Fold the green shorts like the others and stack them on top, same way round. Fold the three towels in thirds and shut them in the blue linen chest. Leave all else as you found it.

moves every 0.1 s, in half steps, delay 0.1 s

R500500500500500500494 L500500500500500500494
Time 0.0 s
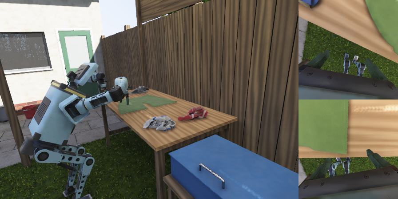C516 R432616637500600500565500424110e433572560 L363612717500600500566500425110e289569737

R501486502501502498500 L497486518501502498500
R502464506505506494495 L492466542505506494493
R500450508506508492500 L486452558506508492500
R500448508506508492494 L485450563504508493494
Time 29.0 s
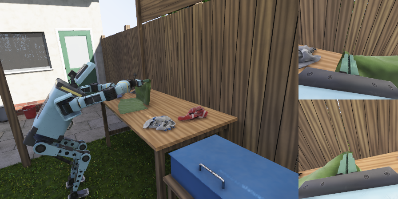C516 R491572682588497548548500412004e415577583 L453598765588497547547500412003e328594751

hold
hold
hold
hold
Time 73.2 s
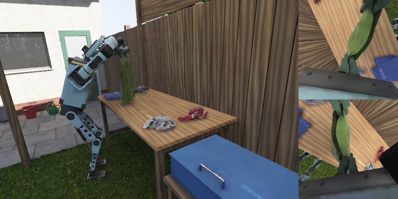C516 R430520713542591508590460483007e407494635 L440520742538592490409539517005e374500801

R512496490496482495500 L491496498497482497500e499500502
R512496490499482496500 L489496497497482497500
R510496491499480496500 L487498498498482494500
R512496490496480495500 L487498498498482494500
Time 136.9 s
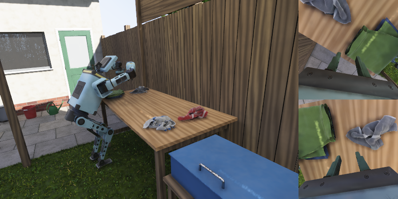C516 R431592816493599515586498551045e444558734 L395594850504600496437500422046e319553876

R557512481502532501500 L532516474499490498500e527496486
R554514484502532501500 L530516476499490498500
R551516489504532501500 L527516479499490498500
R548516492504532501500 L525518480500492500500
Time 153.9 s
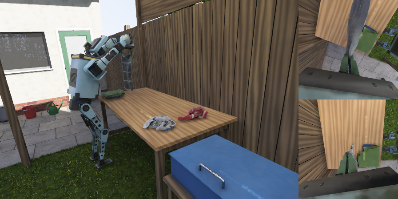C516 R443510800512598487422501438004e415486739 L406510846501600500422501438004e338491840

R505494503499500502500e470490519 L506494505499500502500e511486453
R506508505e486504517 L506508505e514498477
R506514505 L506514505
R501488502 L502488501
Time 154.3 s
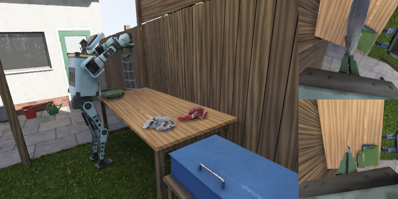C516 R443508800511599487422500438004e409484743 L407508847500600500422500438004e340488831

hold
hold
L499494498500500500500
hold
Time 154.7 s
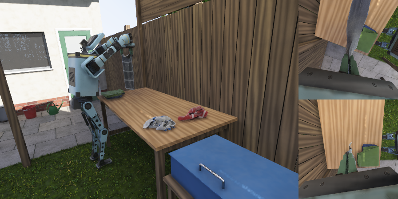C516 R444509801511599487422500438004e409484742 L407509847500600500422500438004e340487831

L500498500
R499496498
hold
hold
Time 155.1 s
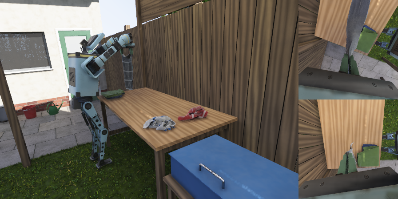C516 R444509801511599487422500438004e409484742 L407509847499600500422499438004e340487831

hold
hold
hold
hold
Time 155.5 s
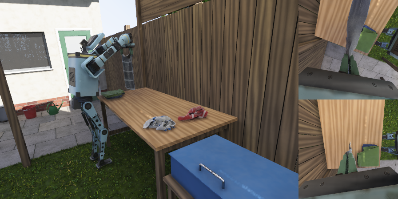C516 R444509800511599487422500438004e409484742 L407508847500600500422499438004e340487831

hold
hold
hold
hold
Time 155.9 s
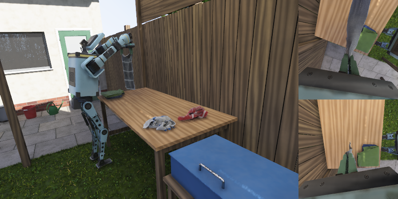C516 R444508800511599487422500438004e409484742 L407508847500600500422499438004e340487831

B500499500
B500497499
B499494498
B499490498
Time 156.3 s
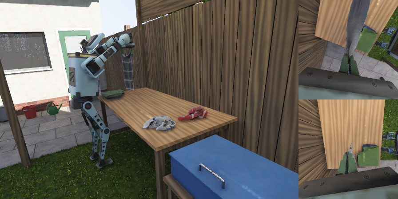C516 R444508800511599487422500438004e410483742 L408508847500600500422499438004e341487830

B499488498
B498485497
B498483496
B498480496
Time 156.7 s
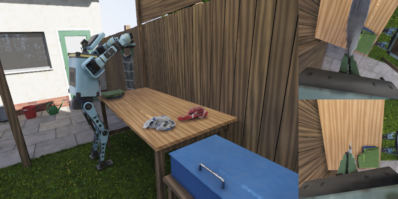C516 R448508795511599487421500438004e412483736 L411508841500600500421499438004e344487826

B498478496
B498476495
B498474495
B497472494
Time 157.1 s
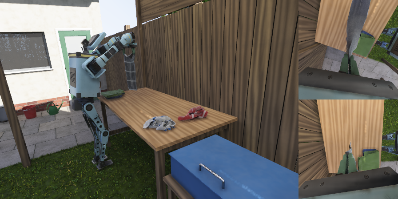C516 R453508786510599487421500439004e417483727 L417508833500600500421499439004e350487817

B497470494
B497468494
B496466493
B496465493
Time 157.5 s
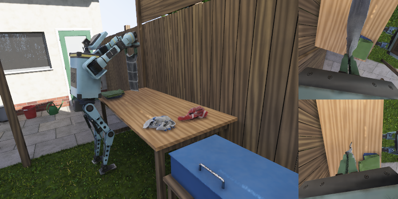C516 R461508771510599486419500441004e424483714 L427508819500600500419500441004e359487805

B496465493
B496463492
B496462492
B497462492
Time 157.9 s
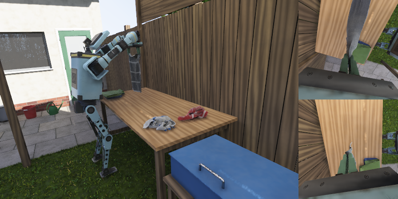C516 R471508754510599486418500443004e432483698 L437508803500600500418499443004e369487791

B497462492
B496461492
B496461493
B496461493
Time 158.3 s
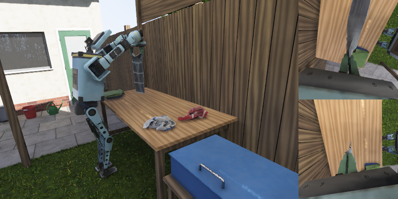C516 R480508736509599486417500445004e441483680 L448508785500600500417499445004e380487775

B496462492
B496462492
B496463492
B496464493
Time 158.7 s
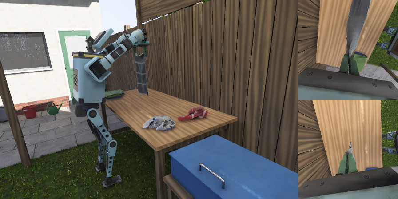C516 R488508719509599486416500446004e448483663 L457508769500600500415500447004e389487759

B496465493
B497466493
B497468493
B497470494
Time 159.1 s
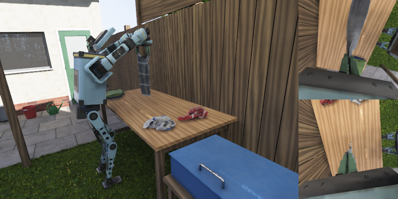C516 R497508700509599486414500449004e455483647 L467508751500600500414500449004e398487744

B497471494
B497473495
B497475495
B498478495
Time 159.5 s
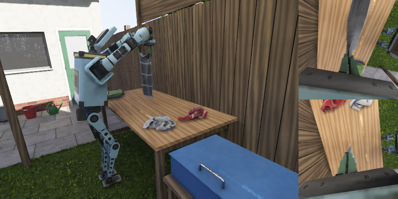C516 R503508685509599485413500450004e460483633 L474508737500600500413499450004e405487731

B498480496
B498482497
B499485497
B499488497
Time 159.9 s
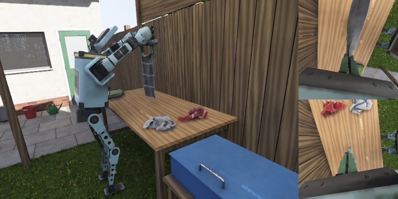C516 R507508676508599485413500451004e464483624 L479508728500600500413499451004e410487722

B499490498
B499493499
B500496499
hold
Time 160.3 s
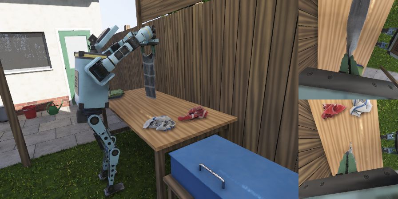C516 R510508670508599485412500452004e465483619 L482508722500600500412499452004e412487718

hold
hold
hold
hold
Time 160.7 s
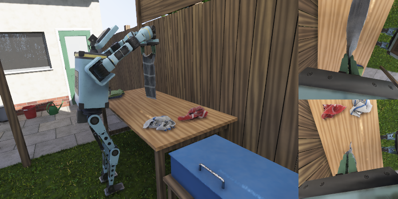C516 R510508670508599485412500452004e466483618 L482508722500600500412499452004e413487718

hold
hold
hold
hold
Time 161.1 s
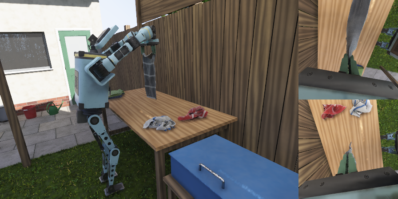C516 R510508670508599485412500452004e466483618 L482508722500600500412500452004e413487718

hold
L500500500
R504504499 L501504504
R508506498501500498500 L502506508501500498500
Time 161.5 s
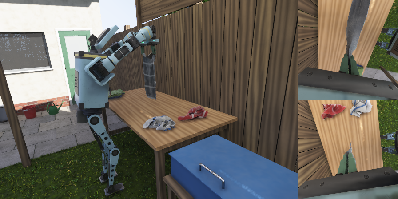C516 R510508670508599485412500452004e466483618 L482508722500600500412500452004e413487718

R510508497503500495500 L503508510503500495500
R508506498 L502506508
R508506498501500498500 L502506508501500496500
R510508497501500496500 L503508510
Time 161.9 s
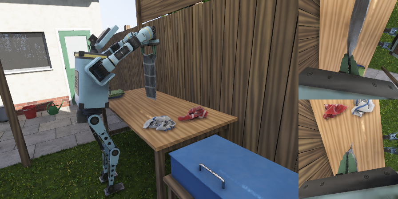C516 R512510670511599486412503452004e467483616 L482510724502600501412502452004e411488722

R510508497503502495500 L501508510501500498500
R510506499 L502508508503500497500
R510506497503500497500 L502506508503500495500
R508508498 L503506510
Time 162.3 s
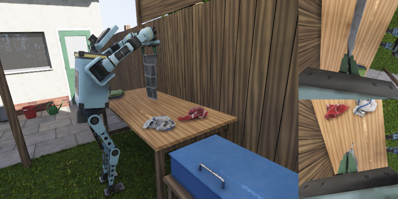C516 R514511669513598488412506452004e469484614 L483511726504600502412505452004e410488725

R508506498501500496500 L503506510501500498500
R510506497501500496500 L503508510503500495500
R511506497503500495500 L503508511503500495500
R511506497 L502506512503500497500
